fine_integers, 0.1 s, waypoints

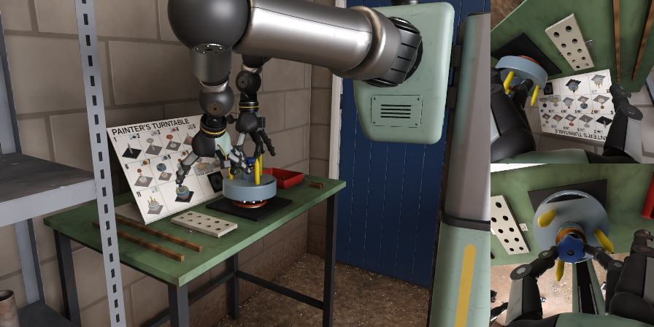R 479 -77 157, 0 0 -100, -25 -97 0, 34, tips 0 -28 145, 23 94 136, 0 23 146, -23 92 138. L 482 171 168, 37 -39 -85, 67 74 -5, 124, tips 0 72 145, 23 -102 129, 0 -70 146, -23 -102 129. Base. Camera -15 979 425, 42 -88 -24, -90 -43 -1
47891,-7711,15679,31131,-3939,-59,3373,0,-2847,14458,2303,9414,13628,0,2296,14627,-2303,9208,13771,48230,17102,16809,9246,24504,-3282,12449,0,7172,14514,2303,-10246,12901,0,-7047,14631,-2303,-10246,12901,0,0,0

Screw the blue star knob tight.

47952,-7726,15708,29185,-11590,-18,1948,0,-86,13467,2303,8750,14083,0,-1503,12732,-2303,8674,14158,48280,17015,16849,9416,24456,-3276,12451,0,7111,14452,2303,-10205,12928,0,-7058,14623,-2303,-10205,12927,20,7,1
